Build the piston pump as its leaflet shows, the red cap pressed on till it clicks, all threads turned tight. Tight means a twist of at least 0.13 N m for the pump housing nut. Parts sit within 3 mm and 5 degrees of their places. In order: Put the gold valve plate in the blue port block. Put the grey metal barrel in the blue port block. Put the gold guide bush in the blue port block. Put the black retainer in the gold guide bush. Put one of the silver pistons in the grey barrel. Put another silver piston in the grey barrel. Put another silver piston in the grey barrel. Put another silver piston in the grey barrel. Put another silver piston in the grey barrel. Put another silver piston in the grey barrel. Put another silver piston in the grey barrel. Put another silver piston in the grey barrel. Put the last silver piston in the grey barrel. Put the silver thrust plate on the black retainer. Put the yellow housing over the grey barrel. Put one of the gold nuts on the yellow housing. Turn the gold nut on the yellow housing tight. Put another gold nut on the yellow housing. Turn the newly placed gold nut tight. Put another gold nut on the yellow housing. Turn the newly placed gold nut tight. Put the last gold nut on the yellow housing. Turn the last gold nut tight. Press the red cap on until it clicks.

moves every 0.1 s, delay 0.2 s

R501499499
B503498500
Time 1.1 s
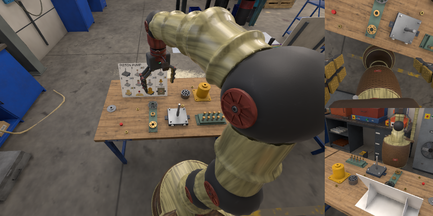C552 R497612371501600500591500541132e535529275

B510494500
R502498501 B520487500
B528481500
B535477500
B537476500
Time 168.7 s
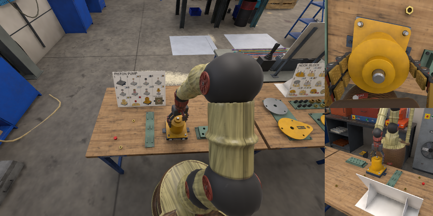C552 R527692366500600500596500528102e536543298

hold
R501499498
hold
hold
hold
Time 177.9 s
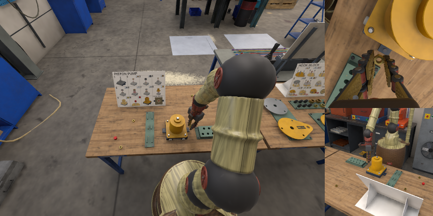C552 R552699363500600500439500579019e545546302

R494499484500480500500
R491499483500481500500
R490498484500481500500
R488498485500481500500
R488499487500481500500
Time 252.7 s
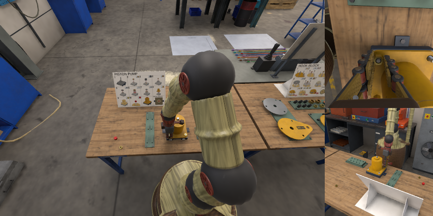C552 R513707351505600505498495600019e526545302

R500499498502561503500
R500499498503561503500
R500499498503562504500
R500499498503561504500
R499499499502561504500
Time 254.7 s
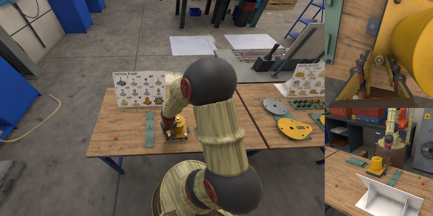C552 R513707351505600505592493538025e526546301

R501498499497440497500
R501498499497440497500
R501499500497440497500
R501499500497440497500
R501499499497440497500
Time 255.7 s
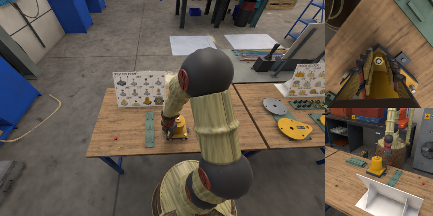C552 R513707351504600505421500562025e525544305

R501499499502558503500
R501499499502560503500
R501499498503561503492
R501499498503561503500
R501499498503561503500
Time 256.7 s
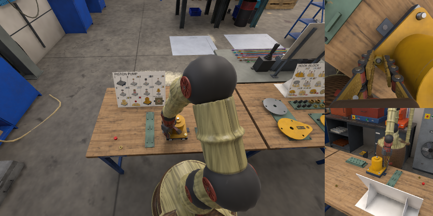C552 R513707351505600506573493568019e526546301

R500499498502561504500
R500499498503561504500
R499499499503560504500
R499499499503557503510
R499499499502538502506
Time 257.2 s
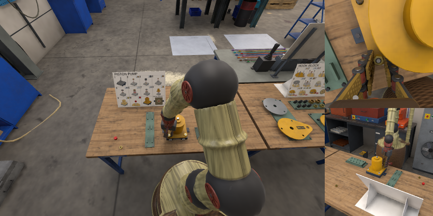C552 R513707351505600505595497470019e527547299

R499499499501517502500
hold
hold
hold
hold
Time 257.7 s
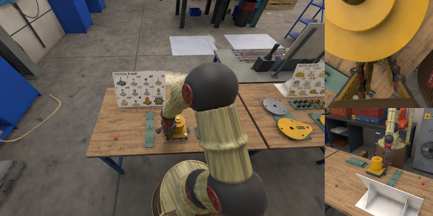C552 R513708351505600505566500425025e527548298

hold
R502498500499479499500
R502498500499457498500
R502499500498445497500
R501499499498445497500
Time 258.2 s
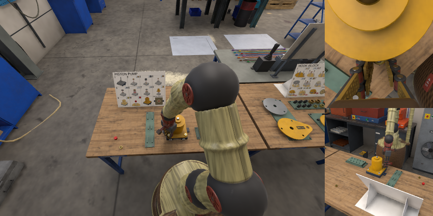C552 R513707351505600505578500438025e527548298

R501499500497445497500
R501498499497445497500
R501499499497445497500
R501499499498445498500
R501499500498445498500
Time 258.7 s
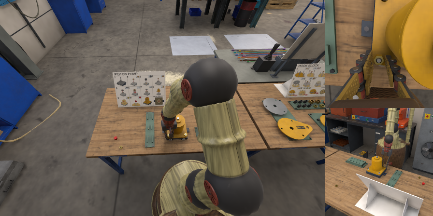C552 R513707351505600505596494528025e527547300

R501498499498445497500
R501498499498444497500
R501498500498444497500
R501499499497445497500
R501499499497445497500
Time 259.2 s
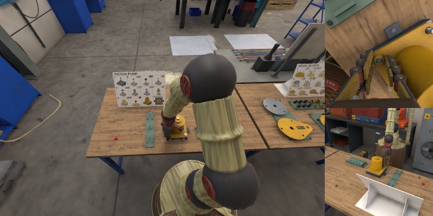C552 R513707351504600505541493591025e526546302

R501499499497445497500
R501499500498445498500
R501499499498445498500
R501498500498448498485
R501498499498466498500
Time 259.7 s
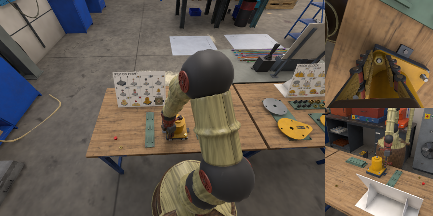C552 R513708351504600505441499581025e526545304

R501499500499485499500
R501499499
hold
hold
hold
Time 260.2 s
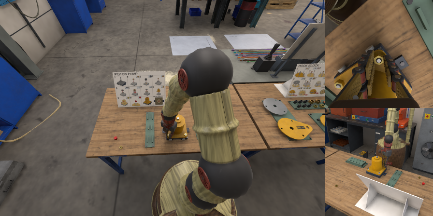C552 R513708351505600504414502551019e525544305

hold
R501498499501523501500
R500498499502546502500
R500498499503558503500
R500498499504559503500
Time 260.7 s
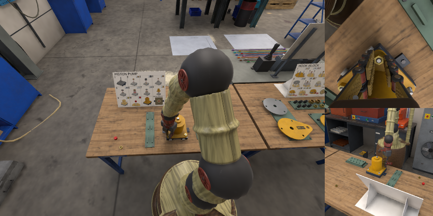C552 R513708351505600504425501566019e525544305

R500499499504559504500
R500499499503559504500
R500499499503559504500
R500499499503559503500
R500499499503559503500
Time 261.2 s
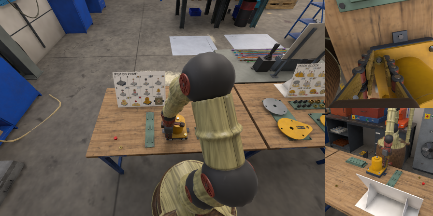C552 R513708351504600505517494598019e526545303

R501499499503559504500
R501499499503560504500
R501499499503560503500
R501499499503559503500
R501499499503559503500
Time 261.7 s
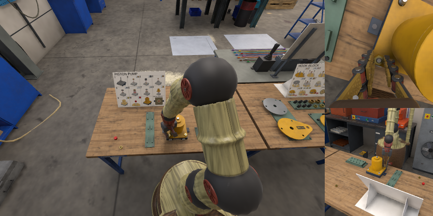C552 R513708351505600505593494536019e527547300

R501499499503559504500
R501499499503559503500
R501499499503559503500
R501499499503556503510
R501499500500495500505
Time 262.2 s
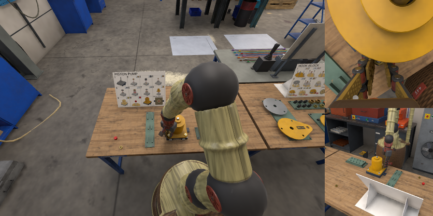C552 R513708351505600505580499439019e527548298

hold
hold
R500498499
hold
hold
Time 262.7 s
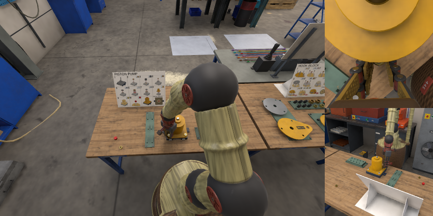C552 R513708351505600505576499435025e527548298

hold
hold
hold
R500493499
R500487499500500501500
R498480497
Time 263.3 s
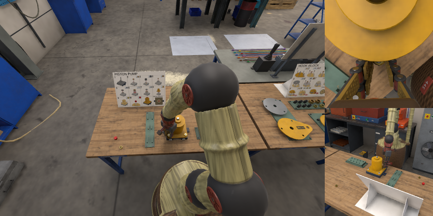C552 R513708351505600505576499435025e527548298

R496478493499500500520
R493480494499498500500
R488486496499496501500
R477494495498492501500
R465497494497488501500
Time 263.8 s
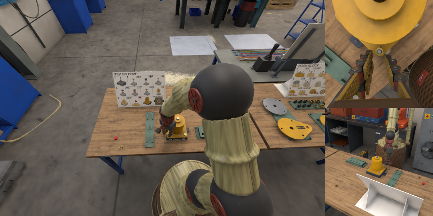C552 R510699349505600505577500436027e529544291

R454500493498484501500
R449502492498483502500
R446504490498483502500
R446504491498483502500
R446505491498483502500
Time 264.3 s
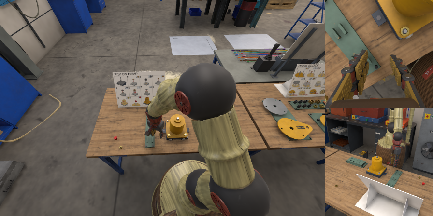C552 R490699346503600502590498456045e522544292

R447505491498483503500
R447505491498483503500
R447504492499483502500
R446505492500483501500
R446505491500483501500
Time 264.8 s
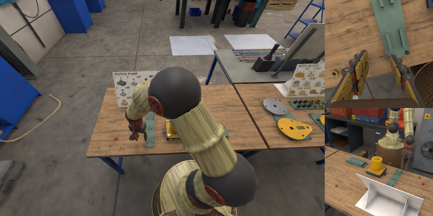C552 R466701342501600500598499481045e509549296

R448505491499484502500
R451504492499484502500
R458503494500486502500
R466502495500489501500
R478501496500493501500
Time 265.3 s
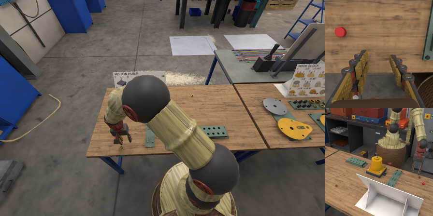C552 R440704338501600500600499509045e494555298

R487500497500496501500
R495499498
hold
hold
R501499500500498501488
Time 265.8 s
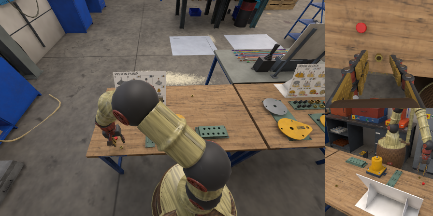C552 R428706336501600500598499521045e488559298

R501499499500495501500
R502500497500491501500
R502500495500487500500
R502500494500484500500
R502501495500482500500
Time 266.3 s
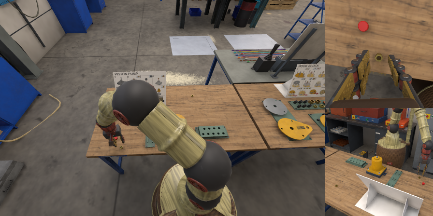C552 R429706335500600500596500529035e488558297

R502504495500483500500
R502507495500484500500
R502513495500487500500
R502518496500491500500
R502519498500495500500
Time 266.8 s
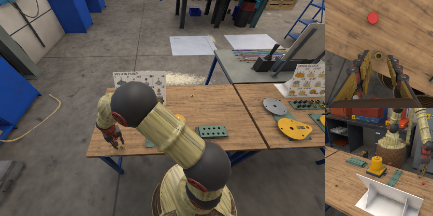C552 R429709333500600500583500555033e487559297

R501515499
R502511500
R502508499500500501479
R501503500
hold
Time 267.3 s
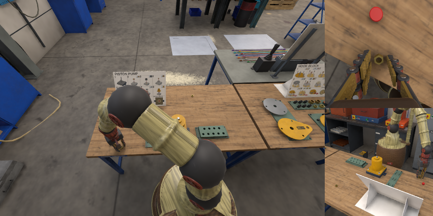C552 R429718332500600500580500561033e483564299

hold
hold
hold
hold
hold
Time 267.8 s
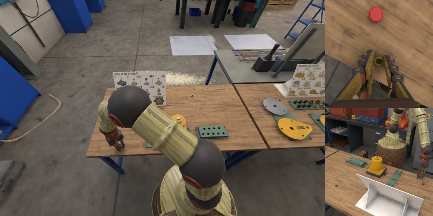C552 R429718332500600500580500561019e483565300

hold
R501494499500500500490
R503490500
R510486505500498500500
R520486511500496500500
R532486518500495500500
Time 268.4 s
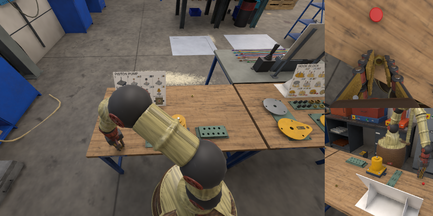C552 R429717332500600500580500561019e484564299

R541487524500494500500
R546488527500493499500
R547489528500493499500
R547490527501493499500
R548491528501493499500
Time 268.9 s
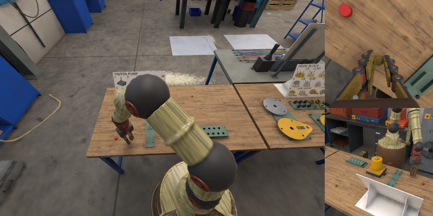C552 R446711343499600499573501569019e494558302

R548490528501493499500
R548490528500493499500
R548490528501493499500
R548491528501493499500
R547491529501493499500
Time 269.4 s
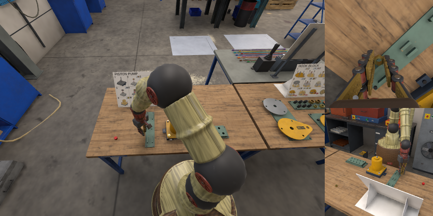C552 R470706358499600499564501577019e507554306

R547491529500493499500
R548491529500494499500
R548491528501494499500
R546491527501494499500
R542491525501493499500
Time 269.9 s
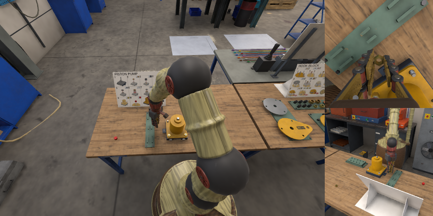C552 R493703372499600499554501584019e519552311

R536496519500493499500
R529501511500493499500
R519505502501495499500
R510504498501496499500
R504502496
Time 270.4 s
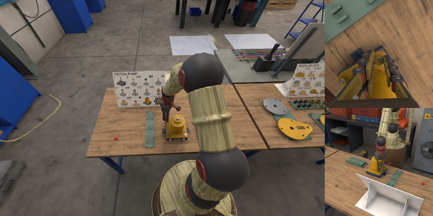C552 R510701381499600499544501590019e527553315

R501500498500499500500
R500499499
hold
hold
hold
hold
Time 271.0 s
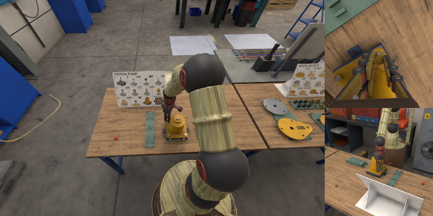C552 R512703381500600500542500591019e528553315

hold
R500499499
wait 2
R500498499
hold
R500499499
R501502499
R500505499
R500507499
R500506499
R501505499
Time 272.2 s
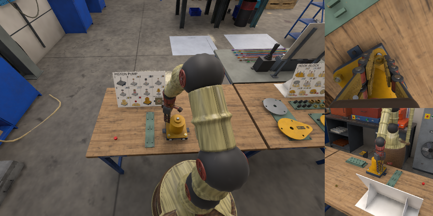C552 R512704380500600499542501591019e528554316

R501503499
hold
R501500498
hold
hold
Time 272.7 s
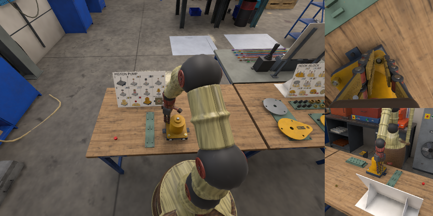C552 R512706381500600500542500591019e527555317

R501500498500522500500
R501500498500544500500
R501500498500556500500
R501500498500557500500
R501500498500558500500
R501500498500558500500
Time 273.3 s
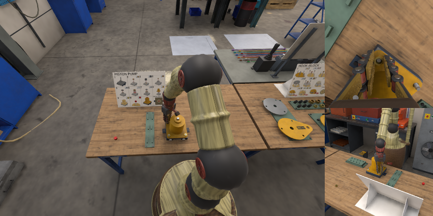C552 R512707381500600500572500569019e527555317

R501499498500558500500
R501499498500557500500
R501499498500557501500
R501499498500558501500
R501499498500558500500
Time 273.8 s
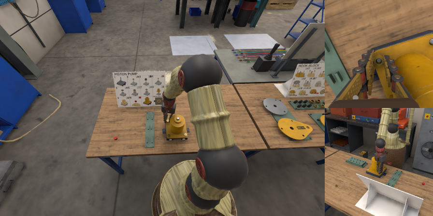C552 R512707381500600500595500469019e527555317

R500499498499558500500
R500499498499558500500
R500499498500558500500
R500499498500557500500
R500498498500557500500
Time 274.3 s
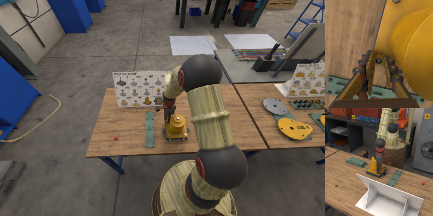C552 R512707380500600500526500403019e527555317

R500498499500557500500
R500498499500554500500
R501498499500536500500
hold
hold
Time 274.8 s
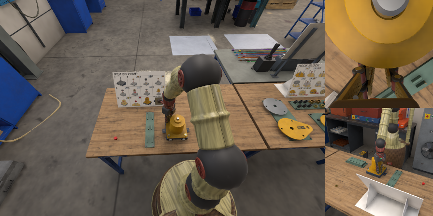C552 R512707380501600500442500419019e527555317

hold
R500498499500500500510
R499498499500501500506
R499498500497501498500
R499498500495496495500
R499499501495476496500
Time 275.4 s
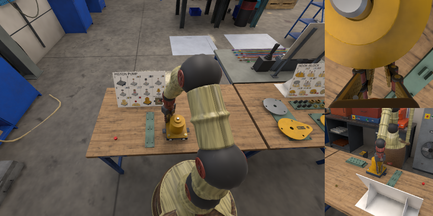C552 R512707380501600500425501434019e527555317

R500499500497455500500
R501499499497443503500
R501498498497440503500
R501498498497440503500
R500498499497440503500
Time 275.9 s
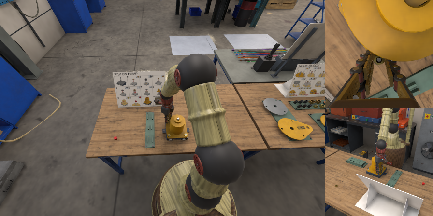C552 R511707381505600496466498406025e525556320

R501498500497440503500
R501499500497440503500
R501499499497440503500
R501499499497440503500
R500499499497440503500
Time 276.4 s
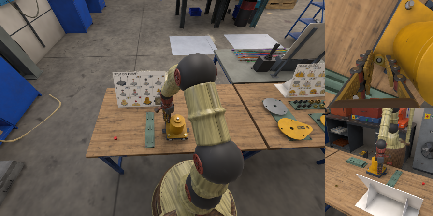C552 R511707381505600496564493424025e525556320

R500499499497440503500
R501499499497439503500
R501498499497439503500
R501498499497440503500
R500498499497444503489
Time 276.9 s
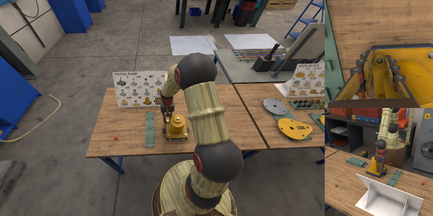C552 R511707381505600495598496517025e525556320

R501499499498463502500
R501498500500487501500
R501498500501520499500
R500498500502544498500
R500499499503558497500
